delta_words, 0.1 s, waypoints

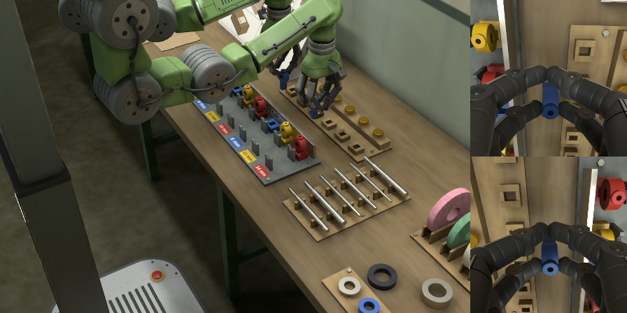R 164 883 1222, 0 100 0, -88 0 -47, 0, tips 18 -7 146, 18 7 146, -18 15 146, -18 -13 146. L 77 882 1383, 1 100 0, 88 0 48, 0, tips 18 5 146, 18 -8 146, -18 -12 147, -18 16 147. Base. Camera 1001, -3 65 76, 100 4 0

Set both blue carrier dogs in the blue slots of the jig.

R left 97 down 1 away 26 tipaway 0t500502499i500496498m500494498r500506498 L left 118 down 3 away 65 tipaway 0t500498499i500503499m500506498r500494499 B500500500
